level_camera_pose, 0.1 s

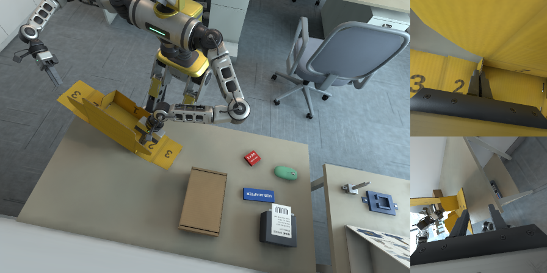R -588 776 655, 42 67 -62, -63 70 34, 45. L -204 854 406, -49 83 -28, -83 -33 46, 2. Base. Camera 916, 8 88 47, 100 -9 0
R353694414542567438437570534045 L449713352451583472417467546002 B500500500

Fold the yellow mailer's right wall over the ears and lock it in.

R359699411542567439437570534045 L450714351446581475420460544000
